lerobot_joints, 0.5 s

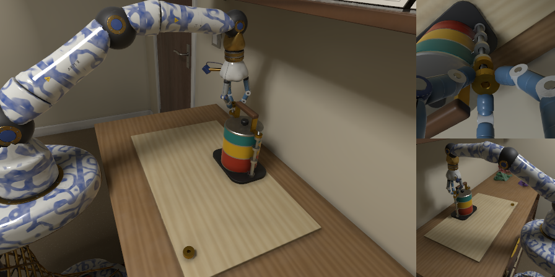R joints -14 51 -27 48 21 79 -29, 689 31 226, 11 0 -99, 92 39 10, 23, tips 0 -20 147, 17 9 146, -16 9 147. Torso joints 581. Base. Camera 242 -639 589, 39 74 -54, 90 -44 5
{"j1.pos": -13.8, "j2.pos": 50.7, "j3.pos": -26.9, "j4.pos": 47.7, "j5.pos": 21.2, "j6.pos": 79.0, "j7.pos": -28.9, "grip.pos": 16, "thumb_x.pos": 0.0, "thumb_y.pos": -20.1, "thumb_z.pos": 146.7, "index_x.pos": 17.0, "index_y.pos": 9.2, "index_z.pos": 146.5, "middle_x.pos": -16.2, "middle_y.pos": 9.2, "middle_z.pos": 146.8, "t1.pos": 580.7, "forward.pos": 0.0, "left.pos": 0.0, "turn_left.pos": 0.0}

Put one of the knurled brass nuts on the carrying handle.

{"j1.pos": -14.1, "j2.pos": 50.6, "j3.pos": -26.7, "j4.pos": 50.1, "j5.pos": 21.2, "j6.pos": 76.8, "j7.pos": -29.3, "grip.pos": 5, "thumb_x.pos": 0.0, "thumb_y.pos": -15.8, "thumb_z.pos": 144.7, "index_x.pos": 11.4, "index_y.pos": 5.8, "index_z.pos": 144.0, "middle_x.pos": -10.6, "middle_y.pos": 5.7, "middle_z.pos": 144.3, "t1.pos": 580.7, "forward.pos": 0.0, "left.pos": 0.0, "turn_left.pos": 0.0}
